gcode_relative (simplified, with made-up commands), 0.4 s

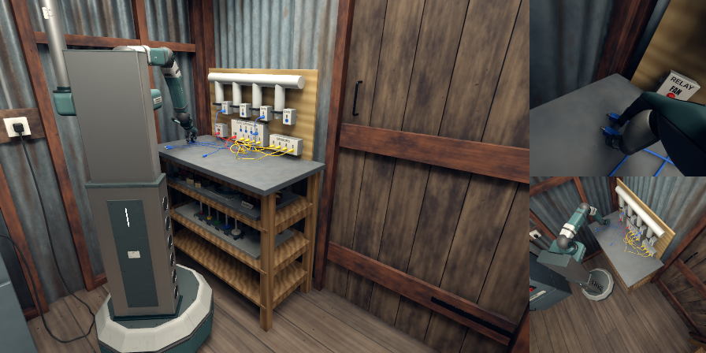R 700 -100 865, 21 27 -94, 81 -58 1, 2, tips 15 35 124, 16 59 125, 7 44 70. Base. Camera -1179 -460 1325, 93 -7 -35, -7 -100 1

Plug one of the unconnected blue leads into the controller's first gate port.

G91 G1 X3.1 Y-5.3 Z-2.0 A19.5 B-14.3 C-20.1 S0.0
